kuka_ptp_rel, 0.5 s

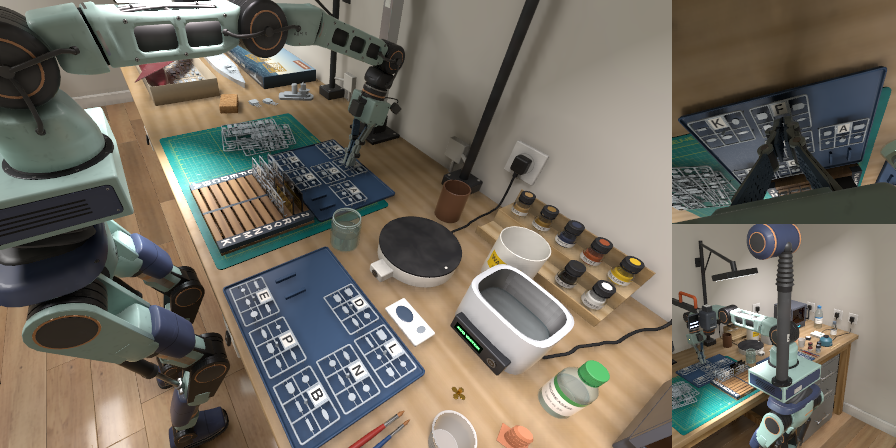R joints -5 83 -1 28 2 86 2, 647 51 821, -29 -1 -96, 3 -100 0, 3. Torso joints 398. Base. Camera 153 -628 1338, 41 61 -68, 85 -52 6

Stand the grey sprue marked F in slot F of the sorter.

PTP_REL {A1 -0.02, A2 -3.98, A3 0.00, A4 3.04, A5 -0.03, A6 0.96, A7 -0.01}
GRIP(0.0)
